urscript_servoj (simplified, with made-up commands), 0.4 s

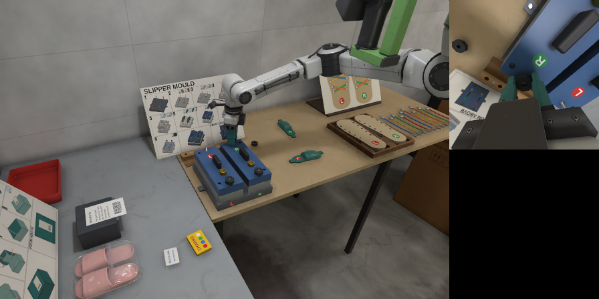R joints -2 79 -104 84 81 -75 -144, 807 361 86, 0 1 -100, -79 62 0, 29. Torso joints 487. Base. Camera -56 762 717, 75 -32 -58, -39 -92 1
servoj([-0.0296, 1.3871, -1.8164, 1.4576, 1.4080, -1.3041, -2.5168])
rq_move(176)
set_torso([0.487])
set_base([0.000, 0.000, 0.0000])

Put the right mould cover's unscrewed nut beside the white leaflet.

servoj([-0.0294, 1.3870, -1.8168, 1.4599, 1.4077, -1.3041, -2.6198])
rq_move(136)
